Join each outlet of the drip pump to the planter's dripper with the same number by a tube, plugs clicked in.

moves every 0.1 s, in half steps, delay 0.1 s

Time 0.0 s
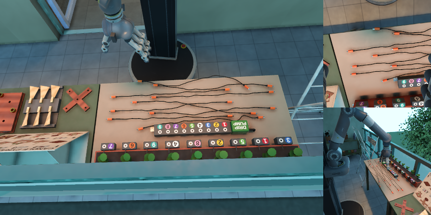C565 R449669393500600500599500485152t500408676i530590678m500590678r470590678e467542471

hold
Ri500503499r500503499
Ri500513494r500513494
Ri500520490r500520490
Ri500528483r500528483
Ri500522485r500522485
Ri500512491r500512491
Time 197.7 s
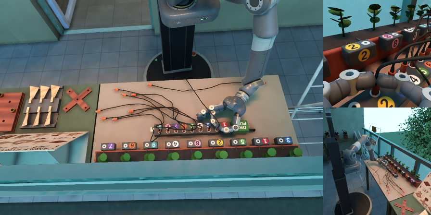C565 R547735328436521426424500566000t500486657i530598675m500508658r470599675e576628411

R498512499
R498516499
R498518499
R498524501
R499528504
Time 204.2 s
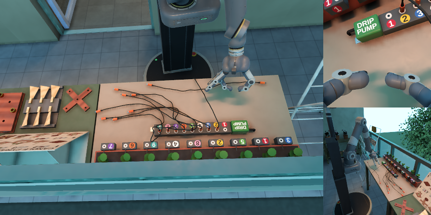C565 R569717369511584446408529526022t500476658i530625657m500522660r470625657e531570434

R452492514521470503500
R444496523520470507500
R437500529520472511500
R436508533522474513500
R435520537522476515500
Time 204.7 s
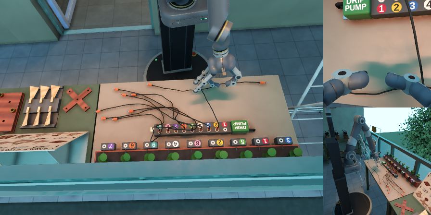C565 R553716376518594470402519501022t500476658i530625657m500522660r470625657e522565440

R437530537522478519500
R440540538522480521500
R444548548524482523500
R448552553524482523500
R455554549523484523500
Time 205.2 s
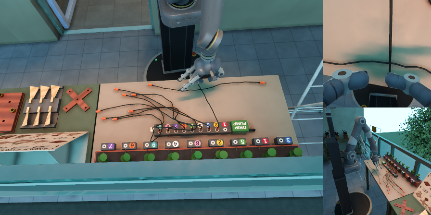C565 R536727389505600494401503483022t500476658i530625657m500522660r470625657e528568436

R465556540522486521500
R477556523517490516500
R486554510508496508500
R493544504
R496532501
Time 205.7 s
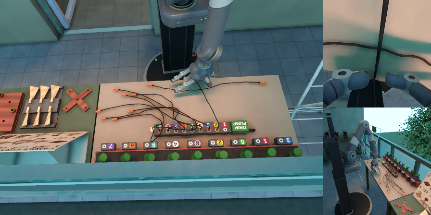C565 R528742396491599509404493474022t500476658i530625657m500522660r470625657e540579423

R500520500
R502514499
hold
hold
hold
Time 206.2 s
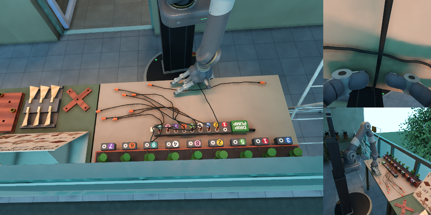C565 R528746396491599509404493474022t500476658i530625657m500522660r470625657e540583418

hold
Rt500504500m500495500
Rt500505500
Rm500495500
Rt500504500m500495500
Rt500503500m500495500
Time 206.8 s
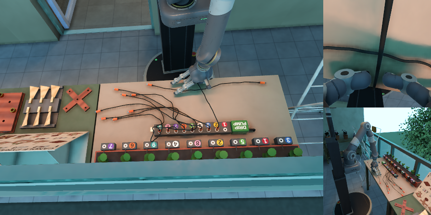C565 R528746396491599508404493474014t500480658i530625657m500517660r470625657e540583419

Rt500503500m500495500
Rt500504500m500495500
Rt500504500m500495500
Rt500504500m500495500
Rt500505500m500494500
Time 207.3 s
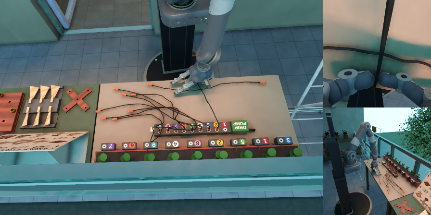C565 R528746396491599508404493474003t500484658i530625657m500510661r470625657e540583419

Rt500505499m500494499
Rt500504497i500499501m500494496
Rt500511493i500495504m500483489r500497503
Rt500517488i500493506m500474481r500493506
Rt500518488i500493506m500472479r500491508
Ri500492506m500474481r500492506
Ri500492506m500475482r500492506
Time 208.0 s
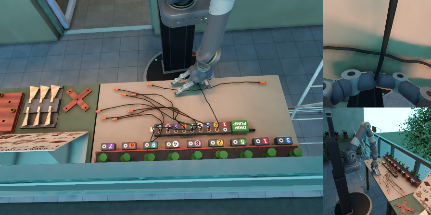C565 R528746396491599508404493474000t500489657i530619662m500506659r470619662e540583419

Ri500492506r500493505
Ri500492505r500497502
Ri500492505
Ri500494504
R499494498i500493504
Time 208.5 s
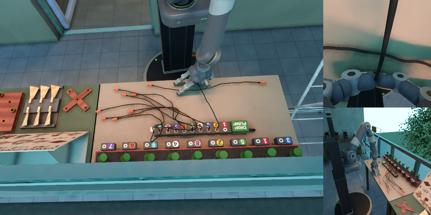C565 R528746396491599508404493474000t500489657i530607671m500506659r470606672e540583419

R499486498i500495503
R499478498i500498501
R501470496i500498501
R502456493i500499500
R502444493
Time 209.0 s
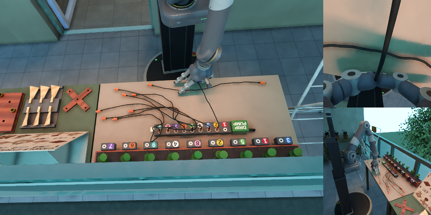C565 R528741396491599508404494474000t500489657i530601674m500506659r470605672e540579423

R504432491i500498500
R505424488i500497501
R508420483501500502500i500496502
R511422479503502503500
R512424474505514505500
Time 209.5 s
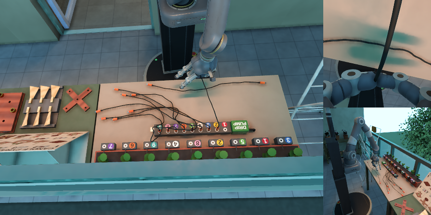C565 R530722393491599508404493474000t500489657i530597675m500506659r470605672e536569438

R512428474510524506500
R514436474510530508500i500499500
R515442471511534510500
R517444471511534510500
R517446469509534510500
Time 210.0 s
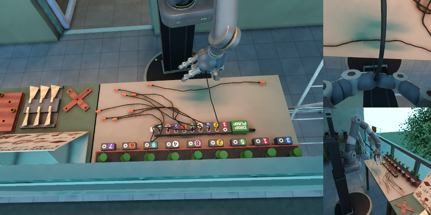C565 R533702386488598517401489496000t500489657i530594676m500506659r470605672e535566445

R519446468507536511500
R525448469507536511500
R533452469507534511500
R540456471504536509500
R549462473503536510500
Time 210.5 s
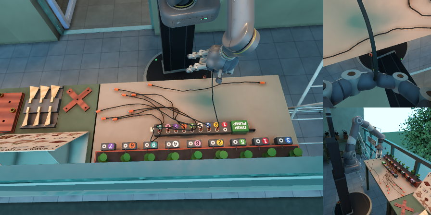C565 R540687378487595528406479528000t500489657i530594676m500506659r470605672e540568442

R556470475500536508500
R562480478498536509500
R564486483498534507500r500503498
R567494487495534505500
R567498489495536503500
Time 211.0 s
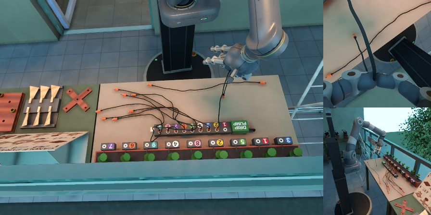C565 R556679372489594532424472558000t500489657i530594676m500506659r470605672e548573438

R568502491493536504500
R568504491490534503500
R568506493490534501500
R564508492489534499500
R562518492489534499500
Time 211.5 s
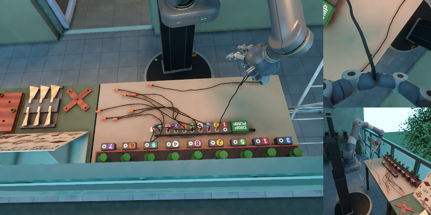C565 R575680369496596527450474582000t500489657i530594676m500506659r470605672e556577439

R558528493489534497500
R542542495486534495500
R523554500486534495500
R501558502488534493500
R485562504488534493500
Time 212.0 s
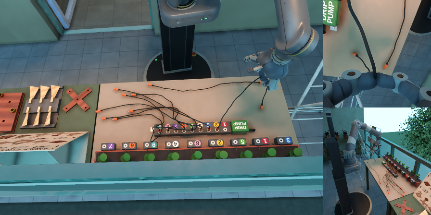C565 R588690367505598516480485597000t500489657i530594676m500506659r470606672e563580442

R470566504488532493500
R462566504490526492500
R455566503493516496500
R451566502
R447566503
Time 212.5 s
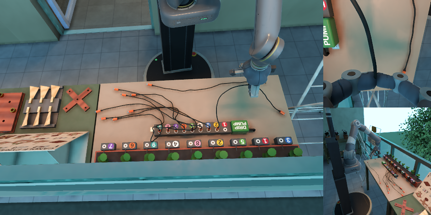C565 R581708367514599505505494600000t500489657i530594676m500506659r470606672e564581443

R447564503
R447562503
R447562501
R447562501
R447560503
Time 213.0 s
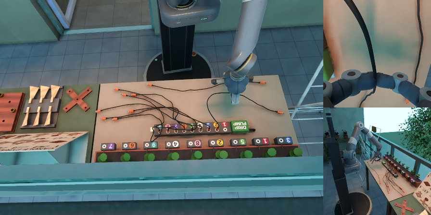C565 R566726368514599505505495600000t500489657i530594676m500506659r470606672e564586432

R450558505
R453554504
R461544502
R471534501
R480524501
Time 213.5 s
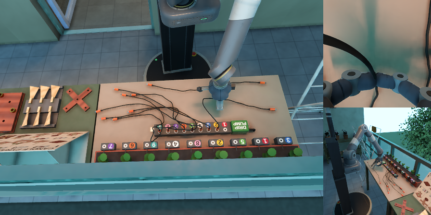C565 R553742369514599505505495600000t500489657i530594676m500506659r470606672e561593421

R486516502
R492508500
hold
hold
R500504500t500515490r500503498
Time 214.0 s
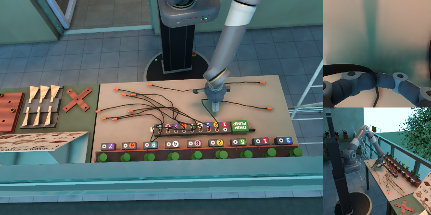C565 R550746369514599505505495600000t500489657i530595676m500506659r470606672e559596417

R500508500t500511493i500505498m500481487r500505496
Rt500499499i500512494m500498496r500510493
Rt500489502i500520489m500513500r500517487
Rt500486503i500522485m500517501
Rt500487501i500518486m500517501r500509493
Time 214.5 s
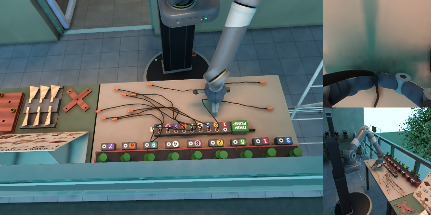C565 R550747369514599505505494600006t500483657i530612668m500512659r470616664e560596417

Rt500493500i500509492m500509501r500505496
R500498500t500498499i500508493m500502500r500503497
R500490500i500505496r500503497
R499482498i500505496m500498500r500503497
R499478498i500501499r500504496
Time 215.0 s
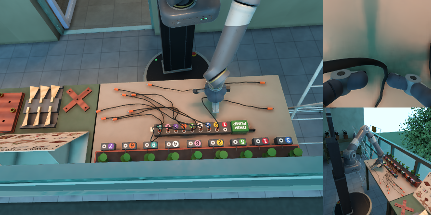C565 R550746369514599504505495600025t500475657i530624658m500523660r470622660e559596417

R501476498
R515470494i500501499
R533466491499500498500r500503497
R553472488499502496500
R569480486498502494500
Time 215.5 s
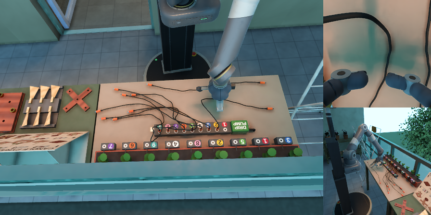C565 R555738367515599504505495600024t500475658i530623658m500522660r470621660e560591422

R583486485498502492500
R591490485497502490500r500503497
R595494486497502490500
R595494484497502490500
R593494484497504490500r500503497
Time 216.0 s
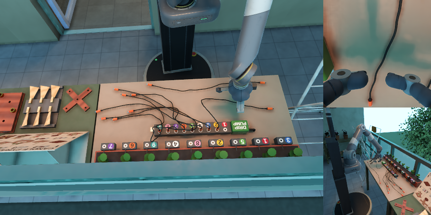C565 R580735363523597502507496600024t500475658i530623658m500522660r470620661e566593427

R593496484497504490500
R593500486497502490500r500503497
R592506487497502490500r500503497
R576512489497502490500r500506495
R563516494498502492500
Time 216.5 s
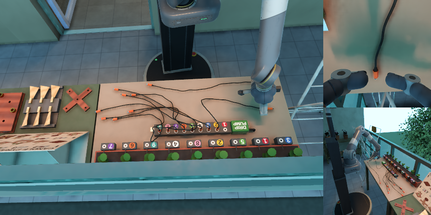C565 R605735359530595500510497599024t500475658i530623658m500522660r470618663e573599429

R545518497497502495500r500508493
R531520498r500503497
R518518499499500496500
R514512498
hold
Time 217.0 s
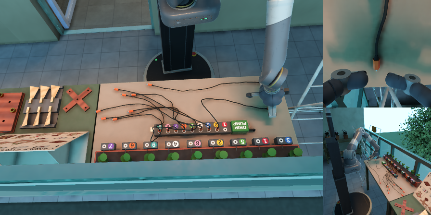C565 R616740358534594498511498599024t500475658i530623658m500522660r470624657e577604428

R501502502
hold
hold
R500508500500498500500i500501499
R500518500t500502499i500500499m500497499r500498501
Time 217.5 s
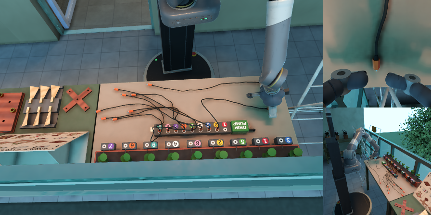C565 R616740358535594498510498599024t500475658i530623658m500522660r470624657e577605427

R502528499500496500500t500501500i500501499m500500501r500501500
R502530499500496500500t500503499i500501499m500496498r500499501
R500528500500496500500t500501501i500503497m500501501r500502499
R500522500i500505496
R500516500
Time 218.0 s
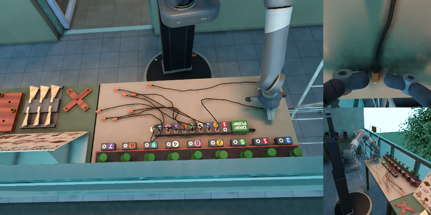C565 R617748358534594500507498600020t500477658i530621660m500521659r470625657e578610424

R498512501i500503497
R500506500498500501500i500501499
Rt500499500i500499501
hold
Ri500497502
Rt500503501m500496500
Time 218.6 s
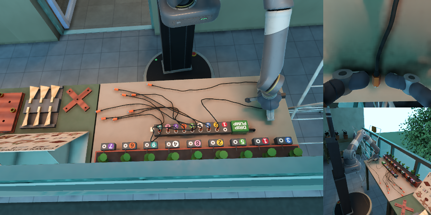C565 R617749358534594500507498600021t500477657i530627655m500522660r470625657e579611423

R500502500t500504501i500498502m500495500
R500500500m500495500
Rt500504500m500495500
Rt500503500m500495500
Rt500503500m500495500
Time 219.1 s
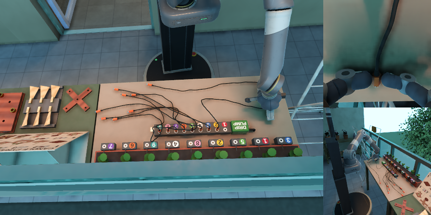C565 R616749358534594500507498600012t500480658i530627655m500516660r470625657e579611423

R500500500t500503500m500495500
Rt500504500m500498500
Rt500502498i500497502m500495497r500499501
R500496500i500496504r500497502
R501488502t500503498i500494505m500493497r500497503
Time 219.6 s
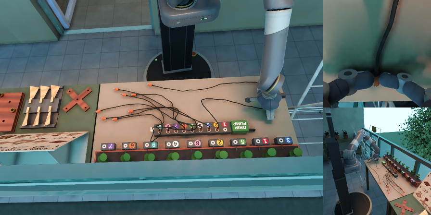C565 R616749358534594500507498600006t500483658i530626656m500512660r470625657e579611423

R500480500i500493506r500497502
R498472499498498501500t500504498i500496504m500493497r500494505
R489462497497490503500t500505498i500499501m500493496r500493505
R482452494495482505500i500500499m500492496r500492506
R477452491492476508500t500506497i500499501r500492506
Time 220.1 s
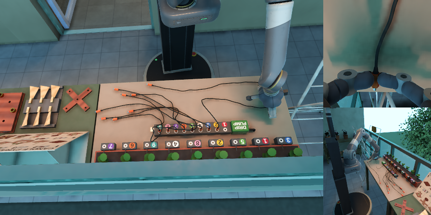C565 R615741358533595499502500600004t500483658i530617664m500511660r470616664e577607426

R475454490488470509500t500507497i500498502m500490495r500492505
R473456491486468510500i500494504r500493504
R468458490486468510500t500507496i500498501m500488493
R466458488486470510500t500508496i500499501m500487493r500499501
R466458488484470510500i500498501m500487492r500501500
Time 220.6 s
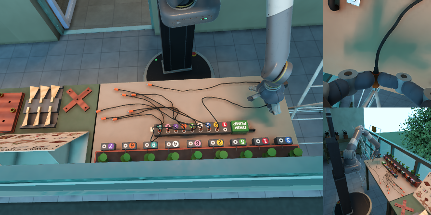C565 R607729355525597496472511595003t500484658i530612667m500511660r470606670e573598430

R466458488482470509500t500509495i500498501m500486492
R464458487482472509500i500500499
R461458485480474509500t500510495i500498501m500485491
R461458485478474510500t500510494i500497502m500484490
R457460486476476510500
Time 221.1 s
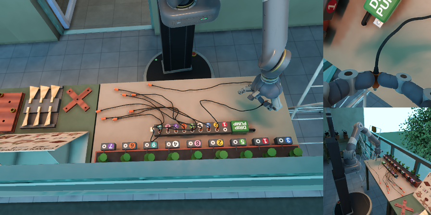C565 R596717351519597484446525580003t500484658i530610668m500511661r470608670e567587435

R453462485476476510500t500511493i500497502m500482489r500498501
R450464484474478511500
R448468483472482511500t500512493i500497502m500481488r500497501
R446472483472484511500
R441476480471486514500t500513492i500496502m500480487r500498501
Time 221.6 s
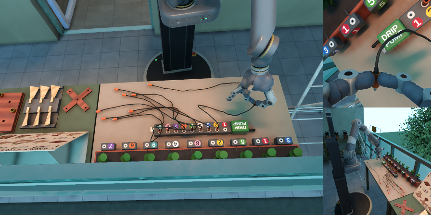C565 R583707346515592463428536559003t500484658i530606671m500511661r470605671e558577442

R439482481469488514500m500479486r500497502
R437486481469490516500i500497501m500478486
R437490481470494518500t500514491i500498501m500478485
R439494481470496518500m500477485r500498501
R441498478470498518500e500506492
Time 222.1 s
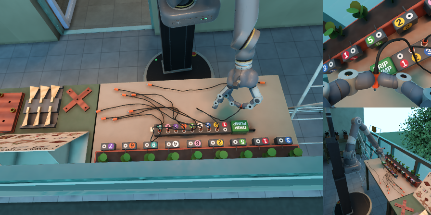C565 R565702340507579439417538540003t500484658i530602673m500511661r470602673e548571443

R442502476470500520500t500515490i500498501m500476483r500498501e522516490
R450506474471500522500e537526484
R451510469471502524500t500516490i500497501m500475482r500497501e550536479
R454516466474504525500e561550474
R462518464474506525500t500517489i500497501m500474481r500497501e571562471
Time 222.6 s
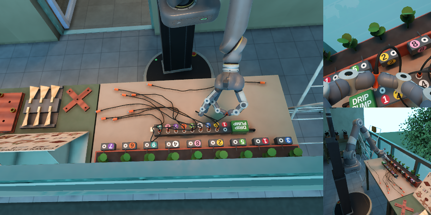C565 R550703332493560420409530530003t500484658i530599674m500511661r470598674e553576439

R470522462474506525500i500498501m500473480r500498501
R473526459474506527500
R477530458476508529500i500498501r500498501
R483532459476508529500
R488534460478508528500
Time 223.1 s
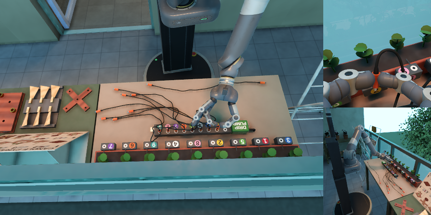C565 R542709320476536410405512530003t500484658i530596675m500511661r470596675e573597431

R490534461480506528500
R491530467485504521500
R493524475491504513500
R495516481496502507500
R496512486
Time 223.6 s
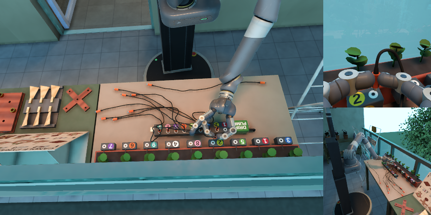C565 R539716312467518407406498533003t500484658i530595676m500511661r470595676e586622427

R498506492
hold
hold
hold
R499506496498500501500
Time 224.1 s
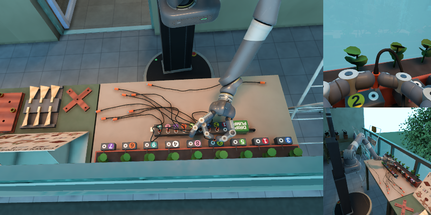C565 R539718310467518407406497533003t500484658i530595676m500511661r470595676e586625425

R498514494496500501500
R500518494496500501500
R501518496497500503500
R501514498
R500510500498500501500
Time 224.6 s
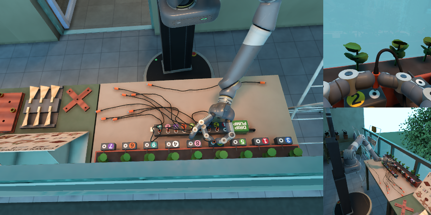C565 R539721309467514407406496533003t500484658i530595676m500511661r470595676e588630424

R500508500
R499508498
R499508498
R500510500
R500512500
